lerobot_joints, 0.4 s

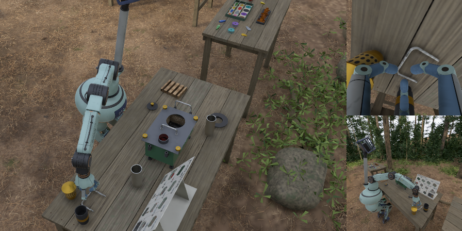R joints 68 61 50 9 60 -67, 225 -652 48, -1 -9 -100, 100 -7 0, 30, tips 0 -23 133, 20 12 132, -20 12 133. Torso joints 167. Base. Camera 955 -1329 1575, -27 65 -71, 90 42 5
{"j1.pos": 67.7, "j2.pos": 61.2, "j3.pos": 50.3, "j4.pos": 9.3, "j5.pos": 60.1, "j6.pos": -67.2, "grip.pos": 21, "thumb_x.pos": 0.0, "thumb_y.pos": -23.3, "thumb_z.pos": 132.9, "index_x.pos": 19.9, "index_y.pos": 11.6, "index_z.pos": 132.3, "middle_x.pos": -20.1, "middle_y.pos": 11.7, "middle_z.pos": 132.6, "t1.pos": 167.0, "forward.pos": 0.0, "left.pos": 0.0, "turn_left.pos": 0.0}

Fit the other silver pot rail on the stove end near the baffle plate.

{"j1.pos": 67.1, "j2.pos": 64.0, "j3.pos": 51.1, "j4.pos": 9.5, "j5.pos": 56.3, "j6.pos": -67.3, "grip.pos": 22, "thumb_x.pos": 0.0, "thumb_y.pos": -24.2, "thumb_z.pos": 132.8, "index_x.pos": 20.4, "index_y.pos": 12.0, "index_z.pos": 132.4, "middle_x.pos": -19.6, "middle_y.pos": 11.3, "middle_z.pos": 133.0, "t1.pos": 167.0, "forward.pos": 0.1, "left.pos": 0.0, "turn_left.pos": 0.0}
